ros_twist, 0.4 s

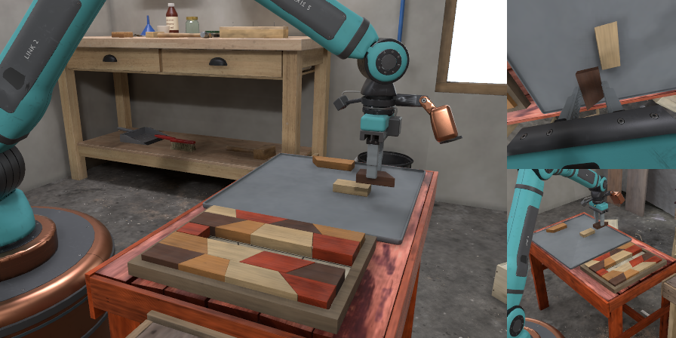R 837 315 641, 1 0 -100, 6 100 0, 38. Camera 939 -603 926, -36 88 -30, 93 38 -1

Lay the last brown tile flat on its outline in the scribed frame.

twist: {linear: {x: -0.161, y: -0.234, z: 0.021}, angular: {x: 0.00, y: 0.00, z: 0.00}}
gripper: {position: 0.028}
